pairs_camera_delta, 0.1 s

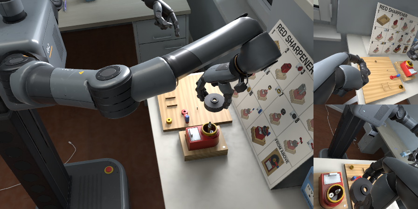R 166 -14 918, 9 70 71, -80 -38 47, 53, tips 17 12 124, 27 81 124, 6 81 124, -13 42 57. L 10 -260 1134, -14 98 -14, -96 -17 -23, 0, tips 35 -77 94, 29 -110 121, 6 -40 65, -13 -37 60. Base. Camera 1690, -7 -70 -71

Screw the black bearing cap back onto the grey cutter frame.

R: position x=-11 y=+26 z=-18 rotation rx=-2.1 ry=-16.5 rz=-16.3 grip=-14 thumb thumb_x=+1 thumb_y=+14 thumb_z=-1 index index_x=-1 index_y=-7 index_z=-1 middle middle_x=+0 middle_y=-6 middle_z=-1 ring ring_x=+0 ring_y=+0 ring_z=+0 | L: position x=-1 y=+0 z=+0 thumb thumb_x=+0 thumb_y=+0 thumb_z=+0 index index_x=+0 index_y=+0 index_z=+1 middle middle_x=+0 middle_y=+0 middle_z=+0 ring ring_x=+0 ring_y=+0 ring_z=+0 | base forward=+0 left=+0 turn_left=+0.0
